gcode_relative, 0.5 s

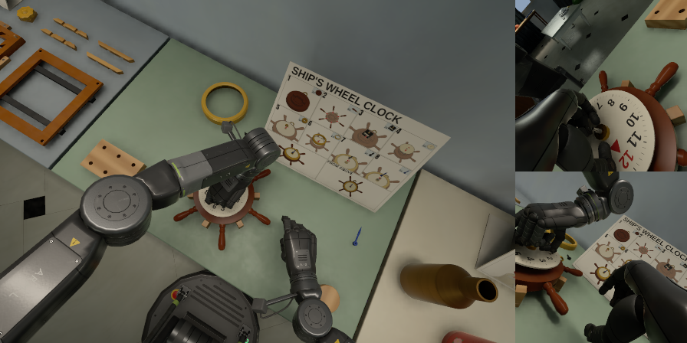R 477 -50 97, 37 32 -87, 77 42 49, 30, tips 14 16 125, 15 77 125, 6 43 74, -10 40 66, -22 39 59. L 490 142 61, 0 0 -100, 94 -34 0, 16, tips 17 -25 107, 17 -68 108, 6 -44 74, -10 -40 66, -21 -39 59. Base. Camera 361 9 788, 30 11 -95, 50 -86 6

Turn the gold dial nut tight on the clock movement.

T1 G91 G1 X0.0 Y0.0 Z0.0 A0.0 B0.0 C0.0 S29.4
T2 G91 G1 X1.9 Y1.0 Z-1.2 A-0.1 B0.3 C58.8 S15.7
